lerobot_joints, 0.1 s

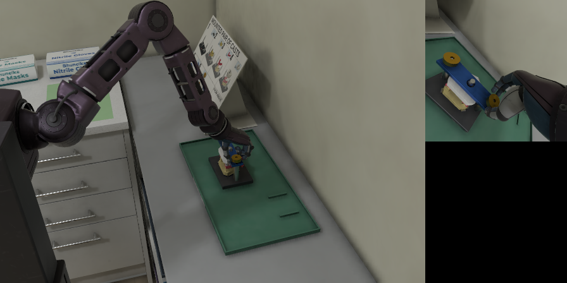R joints 137 38 122 116 -22 -27 -142, 237 -575 103, -1 -1 -100, 30 -95 0, 30, tips 12 18 104, 20 61 105, 6 61 105, -8 33 55, -18 32 49. Torso joints 708. Base. Camera -825 -430 903, 82 -6 -57, -9 -100 -3
{"j1.pos": 137.3, "j2.pos": 38.1, "j3.pos": 121.9, "j4.pos": 115.9, "j5.pos": -22.1, "j6.pos": -27.2, "j7.pos": -141.6, "grip.pos": 38, "thumb_x.pos": 12.4, "thumb_y.pos": 18.1, "thumb_z.pos": 104.2, "index_x.pos": 20.1, "index_y.pos": 61.2, "index_z.pos": 104.9, "middle_x.pos": 5.6, "middle_y.pos": 60.9, "middle_z.pos": 104.8, "ring_x.pos": -7.9, "ring_y.pos": 33.3, "ring_z.pos": 54.6, "little_x.pos": -17.9, "little_y.pos": 32.5, "little_z.pos": 49.3, "t1.pos": 708.5, "forward.pos": 0.0, "left.pos": 0.0, "turn_left.pos": 0.0}

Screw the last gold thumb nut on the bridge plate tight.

{"j1.pos": 145.5, "j2.pos": 44.0, "j3.pos": 117.1, "j4.pos": 114.3, "j5.pos": -41.5, "j6.pos": -32.2, "j7.pos": -147.5, "grip.pos": 31, "thumb_x.pos": 12.5, "thumb_y.pos": 19.3, "thumb_z.pos": 104.2, "index_x.pos": 20.1, "index_y.pos": 57.6, "index_z.pos": 104.9, "middle_x.pos": 5.6, "middle_y.pos": 57.0, "middle_z.pos": 104.7, "ring_x.pos": -7.9, "ring_y.pos": 33.3, "ring_z.pos": 55.7, "little_x.pos": -17.8, "little_y.pos": 32.6, "little_z.pos": 49.5, "t1.pos": 708.6, "forward.pos": 0.0, "left.pos": 0.0, "turn_left.pos": 0.0}
